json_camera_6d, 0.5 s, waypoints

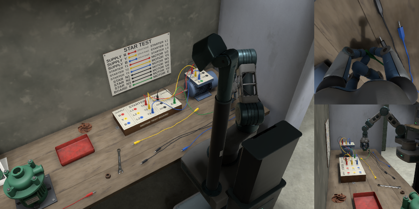R 469 -36 1778, 12 70 71, -68 57 -45, 0, tips 0 -16 158, 25 0 161, 0 -23 98, 0 0 150. Base. Camera 2006, -7 -74 -67
{"arm": {"position": [0.469, -0.036, 1.778], "rotation": [0.719, 0.430, -0.545, -0.685, 0.571, -0.453], "gripper": 0.000, "thumb": [0.000, -0.016, 0.158], "index": [0.025, 0.000, 0.161], "middle": [0.000, -0.023, 0.098], "ring": [0.000, 0.000, 0.150]}, "base": [0.000, 0.000, 0.000]}

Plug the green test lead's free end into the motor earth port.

{"arm": {"position": [0.466, -0.051, 1.768], "rotation": [0.656, 0.498, -0.567, -0.749, 0.525, -0.406], "gripper": 0.000, "thumb": [0.000, -0.016, 0.157], "index": [0.015, 0.000, 0.157], "middle": [0.000, -0.024, 0.098], "ring": [0.009, 0.000, 0.144]}, "base": [0.000, 0.000, 0.000]}
